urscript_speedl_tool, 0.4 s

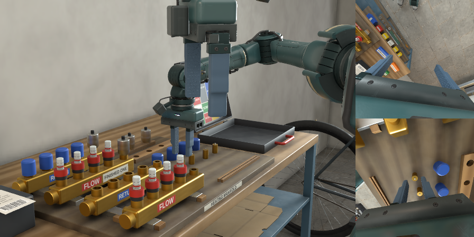R 11 405 1292, 0 100 0, -84 0 54, 33. L 33 118 607, 0 100 0, 20 0 -98, 110. Base. Camera 480, 0 24 97, 100 0 0

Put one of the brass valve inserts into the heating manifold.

speedl(in_tool([0.000, 0.000, 0.058, 0.00, 0.00, 0.00]), a=5) # right
rq_move(196) # right
speedl(in_tool([0.000, 0.000, 0.000, 0.00, 0.00, 0.00]), a=5) # left
rq_move(0) # left
set_base([0.000, 0.000, 0.000])
